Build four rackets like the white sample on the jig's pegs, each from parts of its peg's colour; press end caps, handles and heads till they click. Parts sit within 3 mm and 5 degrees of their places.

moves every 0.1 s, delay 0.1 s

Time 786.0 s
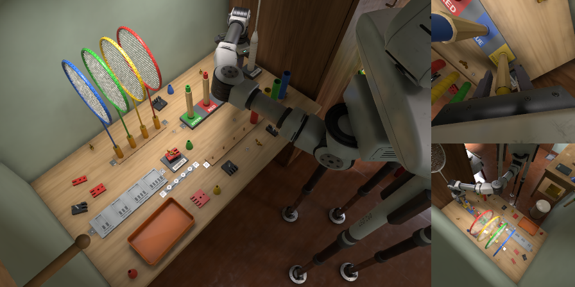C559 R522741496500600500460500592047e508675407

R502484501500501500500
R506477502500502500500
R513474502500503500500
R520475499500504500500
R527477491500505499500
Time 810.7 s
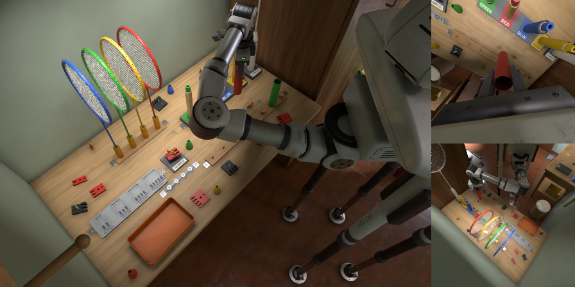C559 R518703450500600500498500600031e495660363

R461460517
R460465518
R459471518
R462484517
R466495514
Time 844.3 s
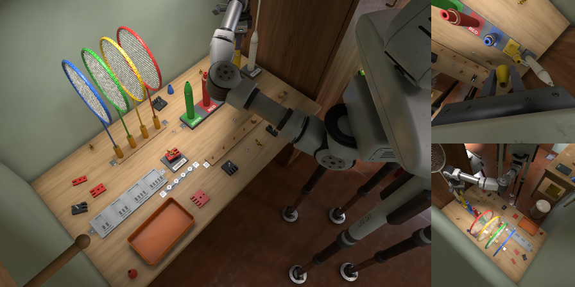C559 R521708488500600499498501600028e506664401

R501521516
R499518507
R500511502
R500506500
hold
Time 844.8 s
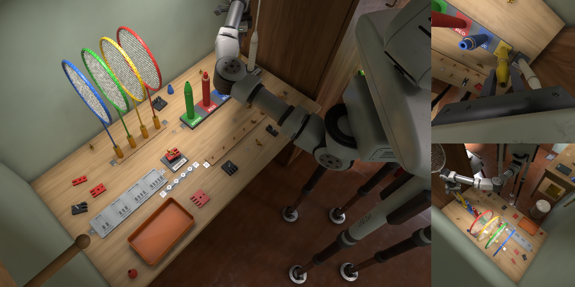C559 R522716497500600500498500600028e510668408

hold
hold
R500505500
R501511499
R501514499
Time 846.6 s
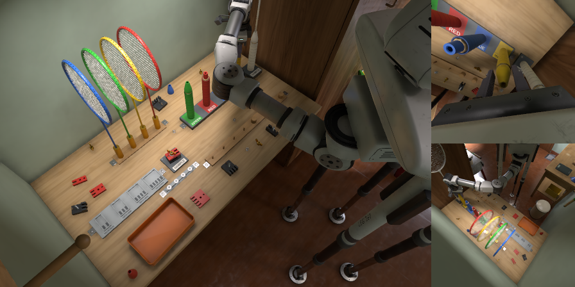C559 R522726496500600500498500600044e508673407

R500500500
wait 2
R500496500
R500489500
R499478498e501492500
R497469495500499501500e500488497
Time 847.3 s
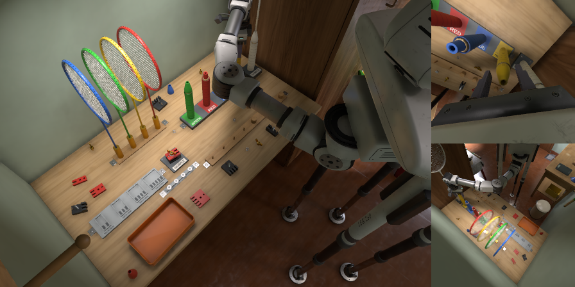C559 R522724496500600500498500600051e508672407

R494464488
R491464479500499502500
R487471468499498502500
R483479459499498503500
R480488451500498503500
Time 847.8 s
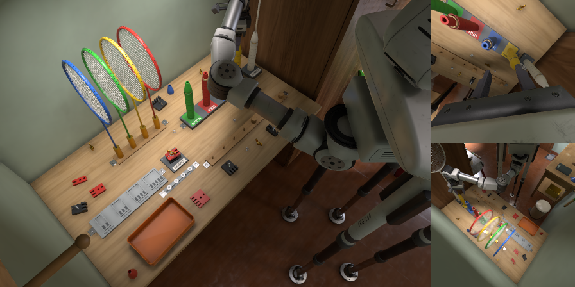C559 R518707486497600500495500600051e506664400

R478494447500498503500
R478500446499498502500
R478505446499498502500
R479507446499498502500
R479508445499498502500
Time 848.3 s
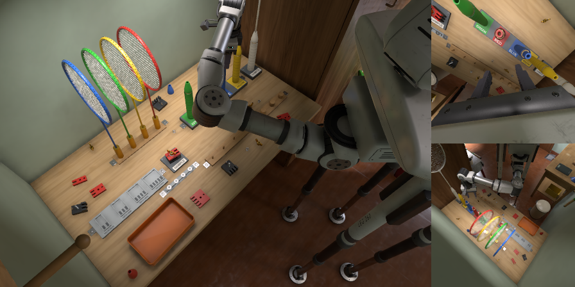C559 R507706459491600500492500600051e496662374

R479510446499498502500
R478511446499498502500e498509446
R479511447500498502500e501512445
R479511446500499502500
R479511446499498502500
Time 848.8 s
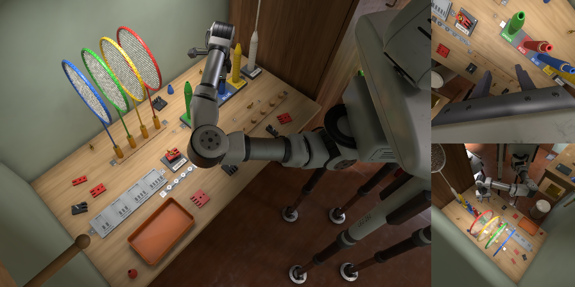C559 R496711431487599499489499599051e494665346

R479511446499498502500
R479511447499498502500
R479511447499498502500
R479512447499498502500
R479512447499499502500
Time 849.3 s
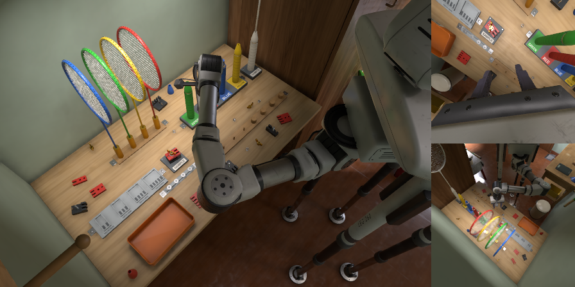C559 R485717404484599498486500599051e501670318

R479512446499498502500e526513457
R480512446499498502500
R479512446500498503500
R479511447500498503500
R479511447499498502500
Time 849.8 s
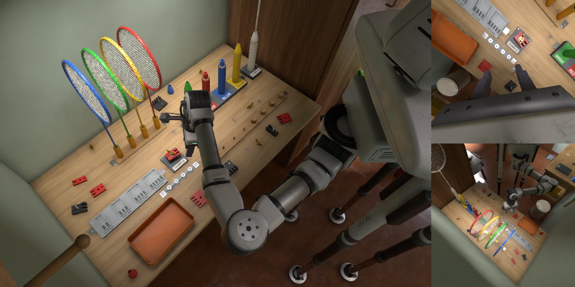C559 R474723376480598497483500598051e515676296

R479512447499498502500
R479512446499498502500e531511474
R479512446499499502500e529511478
R478512447499498503500e527511481
R478512447499498503500
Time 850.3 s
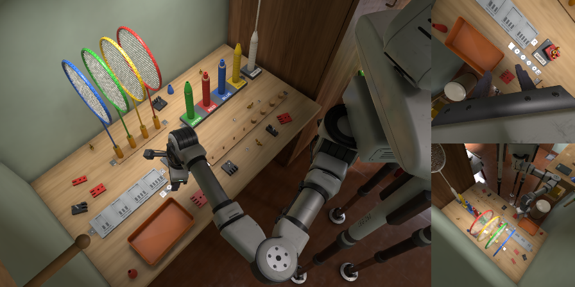C559 R464729348477597495480501598051e531681282

R479513447499498502500
R478513447499498502500
R478514448499498503500
R478515448499498503500e515513493
R478517448499498503500e512514495
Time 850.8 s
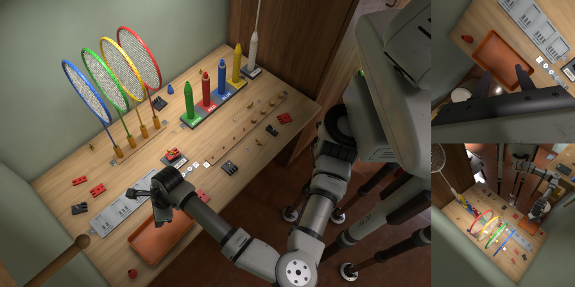C559 R453736321473596493476501597051e542685275

R477518449499498503500
R477520452499498503500
R477523455499498503500
R478527462499498503500
R480529471
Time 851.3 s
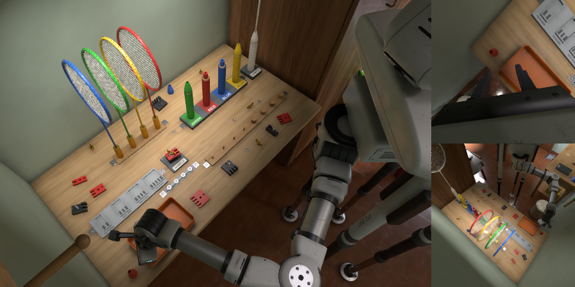C559 R441746296469595491473501596051e545691274

R484527483500499502500
R488524492
R493518497
R496512499
R498505500
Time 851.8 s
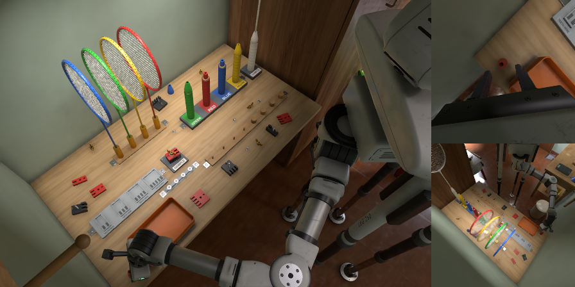C559 R435759289468594490472500596051e542697276

hold
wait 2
R499503499
R498507499
R497513498
R496516497
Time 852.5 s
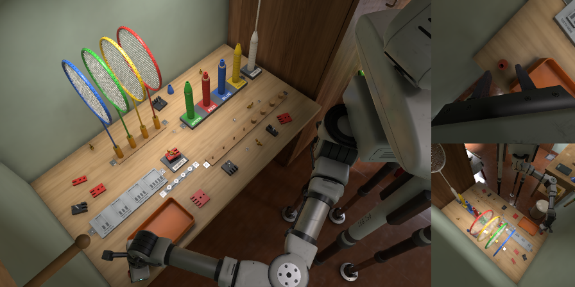C559 R434761289467594490472500596051e542698277

R495517497e497511504
R494517498499500500500e496511505
R494515499
R495513499
R497510499
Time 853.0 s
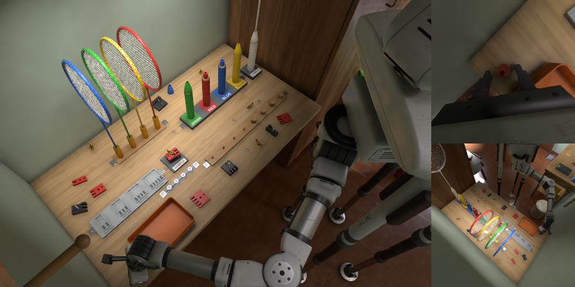C559 R432769288468594490472501596051e539703279

R498508499
hold
hold
hold
R500499500500500500474
hold
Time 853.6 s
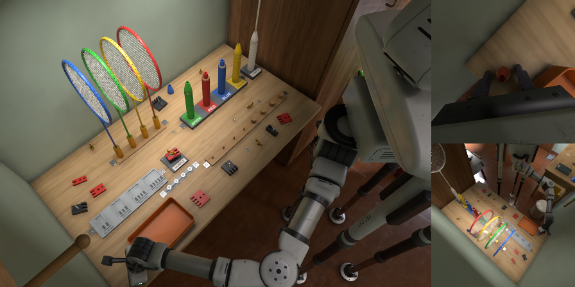C559 R431772287467594489472501596051e538704280

R500500500
hold
hold
hold
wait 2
R500500500500500500496
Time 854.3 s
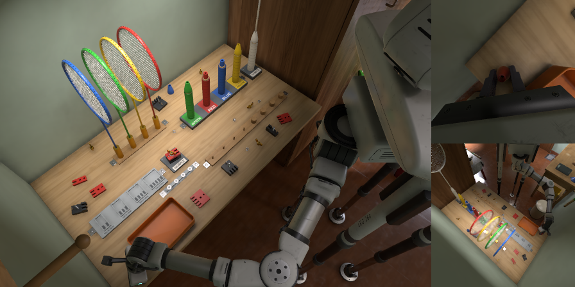C559 R431772287467594490472501596028e538704280

hold
R500499500
R500495500
R501489500
R502480501
R504472503
R505467509
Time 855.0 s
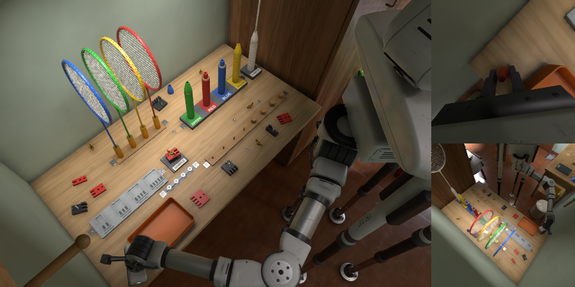C559 R431766288467594489472501596028e539702279

R507466516
R509467527e503487496
R512470537
R513474545
R514477550
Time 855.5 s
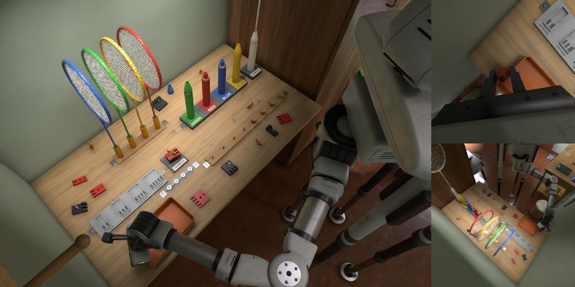C559 R436750300467594489472501596028e540694277

R515480553
R515482553e490493505
R515483553e487494507
R514483553e484493509
R515483553e480491512
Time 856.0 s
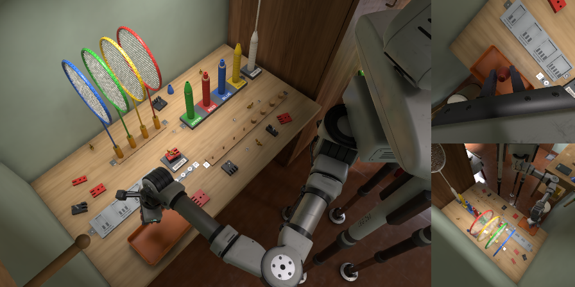C559 R443740327467594489472501596028e536689279

R515483553e479492514
R516483553
R516483553
R516484553
R515482553
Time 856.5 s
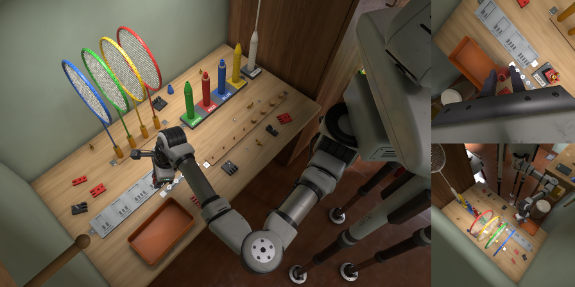C559 R451731354467594489472501596028e525684287

R516482553
R517483553e473493529
R517483553
R517483552
R517482552e477477537
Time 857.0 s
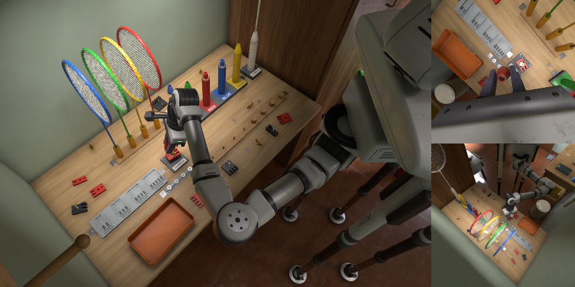C559 R460722381467594489472501596028e510679301

R518483552e480470540
R518483552
R518483553
R518484553501500500500e487474548
R518485553e491471548
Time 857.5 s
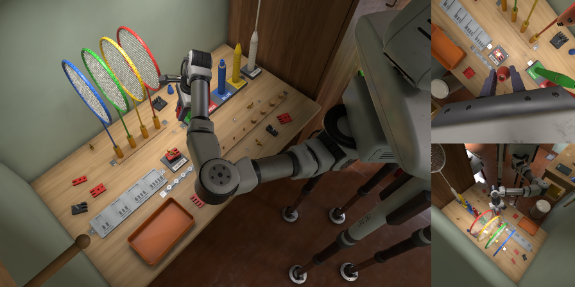C559 R469713409467594490472501596028e500667323

R519486552
R519488553
R519490553
R519491554
R520494553
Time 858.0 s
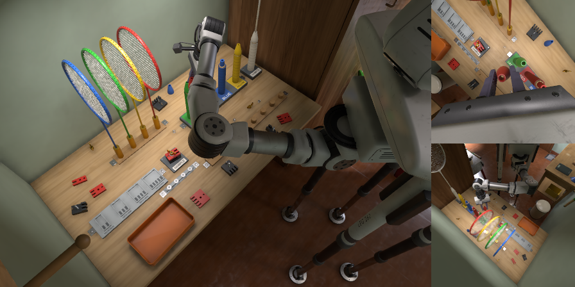C559 R479707436467594490472500596028e496657349

R519500552
R517508546
R514514539
R510519526
R506521515
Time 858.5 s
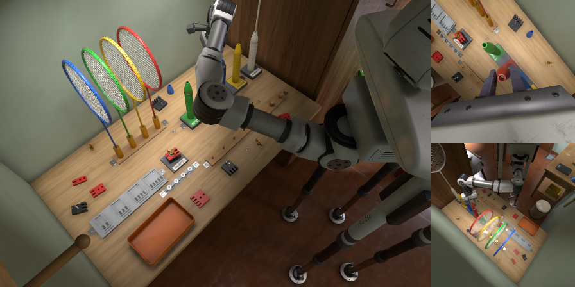C559 R487709459467594490472500596028e497657374

R502517506
R501511503
R500506500
hold
hold
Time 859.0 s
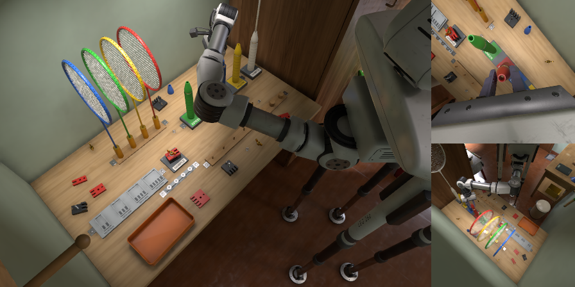C559 R488716462467594490472500596028e497661378

hold
R500505500
R500510500
R500514500
R500513500
R500515500e498510501
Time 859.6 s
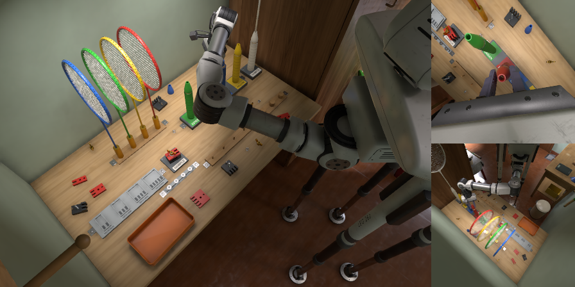C559 R488719462467594490472500596028e497663378

R500516500e498511502
R499512500e499507502
Re499504499
R500501500
hold
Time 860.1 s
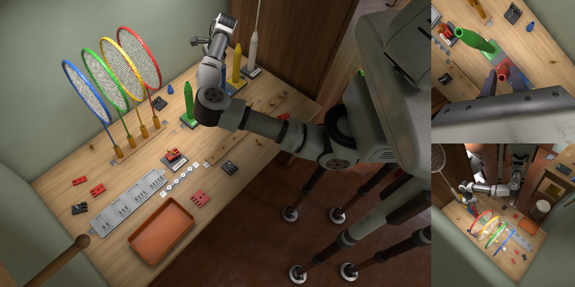C559 R488725462467594490472500596028e496666378

R500501500500500500523
hold
hold
hold
hold
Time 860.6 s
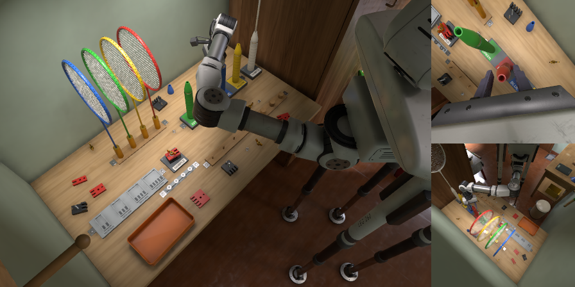C559 R488725462467594490472500596050e496667378

hold
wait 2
R496499499
R491499499
R481500498
R473500498
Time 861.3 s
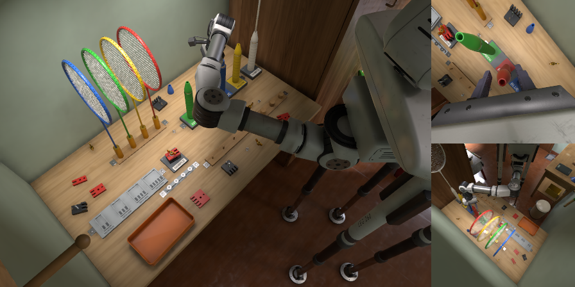C559 R485725462467594490472500596051e496667378

R468500499
R469500501
R476501502
R485500502
R493500502
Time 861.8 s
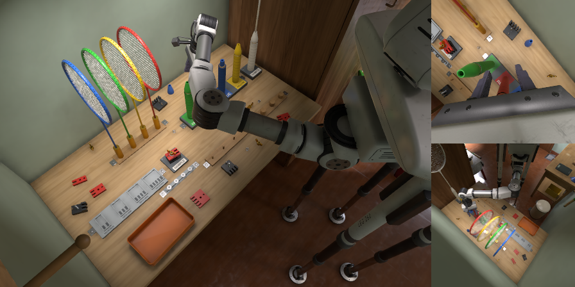C559 R471725462467594490472500596051e496667377

R498500501
hold
hold
R500497500
R500491500e500491500
R500482500e500483500
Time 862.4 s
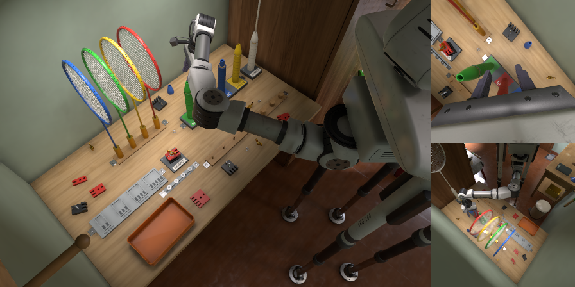C559 R470725462467594490472500596051e496667378

R500476500e500477500
R500475500e500477500
R500477500e500477500
R500485500e500482501
R500494500
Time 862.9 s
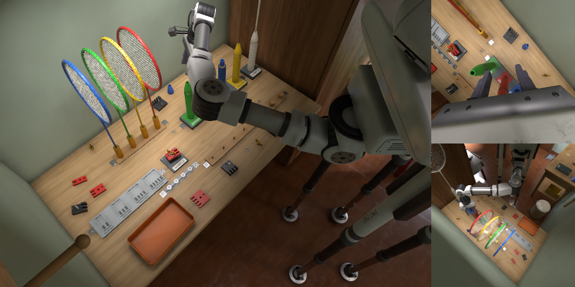C559 R470714462467594490472500596051e496657378

hold
hold
hold
hold
B500500493
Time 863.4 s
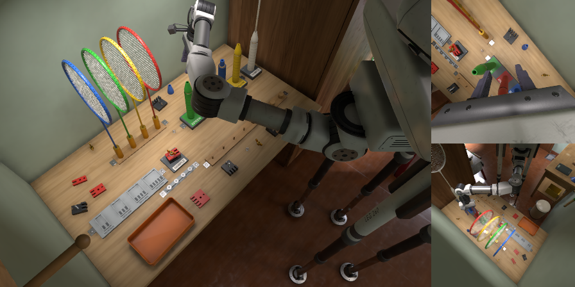C559 R470712462467594490472500596051e496655378

B500500479
B500500460
R501500501 B500500446
B500500439
B500500442
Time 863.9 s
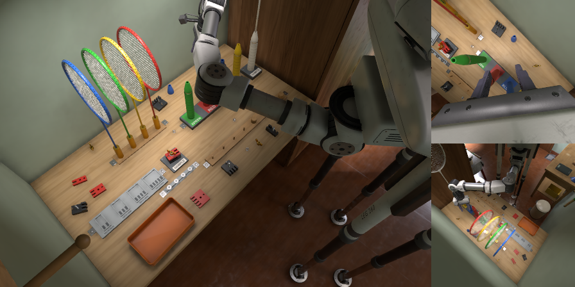C559 R481712478466594494481500598051e499655392

B500500451
B500500467
hold
hold
hold
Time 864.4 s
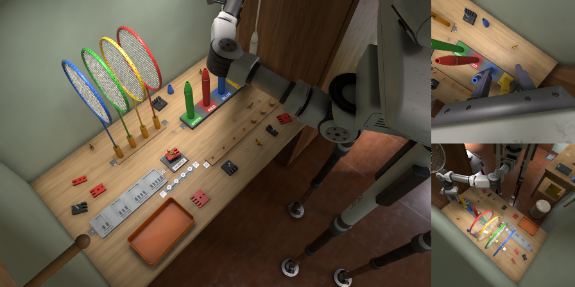C559 R501712501466594498496500600051e505655413

hold
hold
R500500500
Re503485499
Re507472501
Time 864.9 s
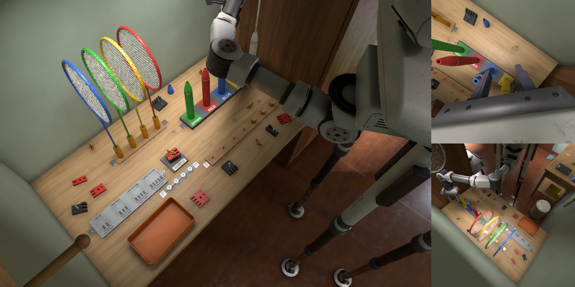C559 R500712500466594498495500600051e505655412

Re510467502
Re512468503
R499500500e514469503
Re513474503
hold
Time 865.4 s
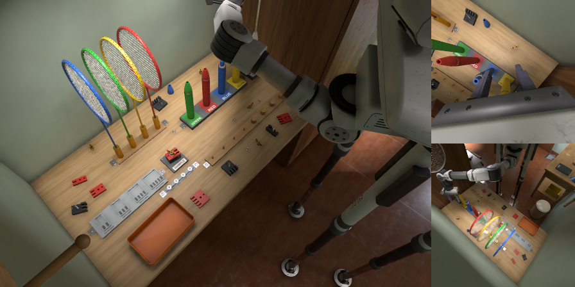C559 R500712500466594498496500600051e510640413

R500499500
hold
hold
hold
R495504498e495507498
R489509496e490515494
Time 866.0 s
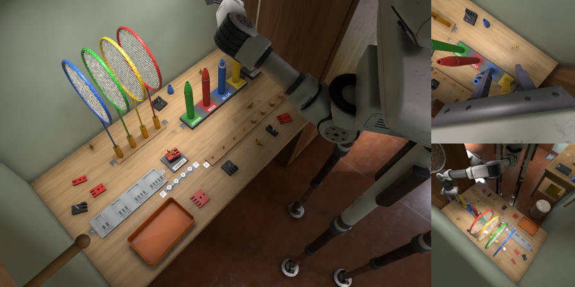C559 R500712500466594499496500600051e512636413

R478517493500501499500e487519491
R469522491500502499500
R461526488500503499500
R458528486500503499500
R456529485
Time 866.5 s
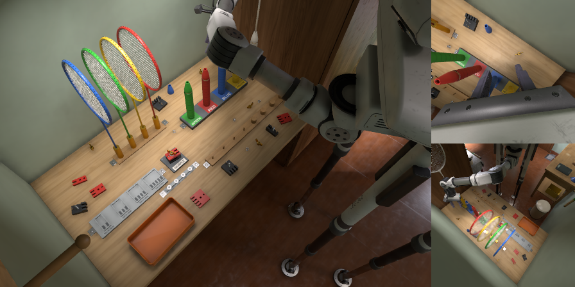C559 R488721496467594499498500600051e506644409

R456530485500502500500
R457531485500502500500
R459533485500502501500
R461535486500502501500
R465536488501503501500
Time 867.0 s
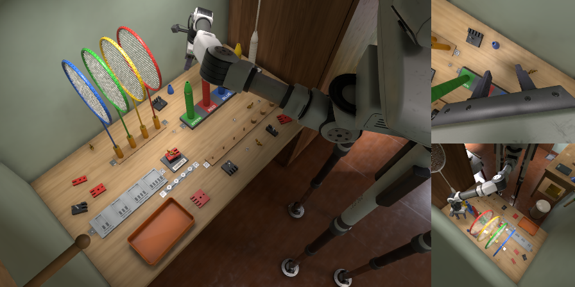C559 R466736488467595500502501600051e501655403

R471536490501503501500
R478534493500503502500
R484530497
R489524499500501501500
R493517500
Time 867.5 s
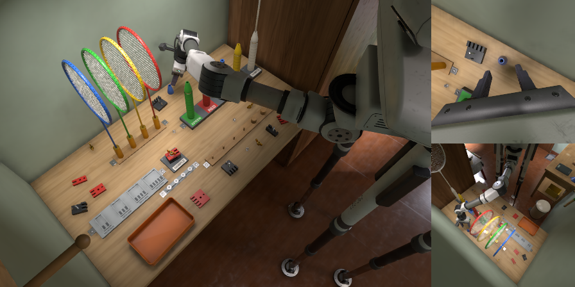C559 R452754484466594501506501600051e500667403

R496510500
R499505501
hold
R500500500
hold
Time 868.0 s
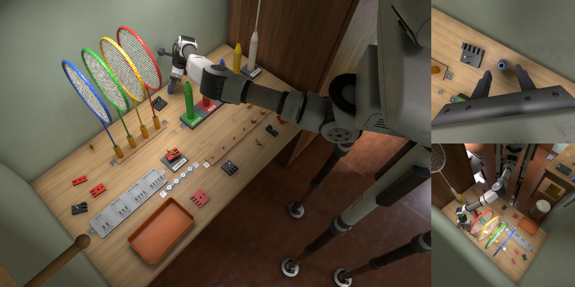C559 R450759484466594502506501600051e500671404

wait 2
R499503500
R498507499
R497513499
R496516499
R495517500
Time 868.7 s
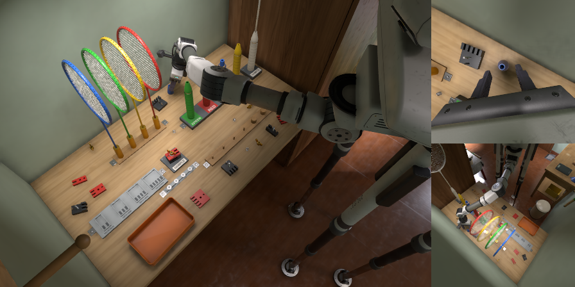C559 R449762484466594502506500600051e500673405

R495517500
R495515500
R495513500
R496510500
R497507500
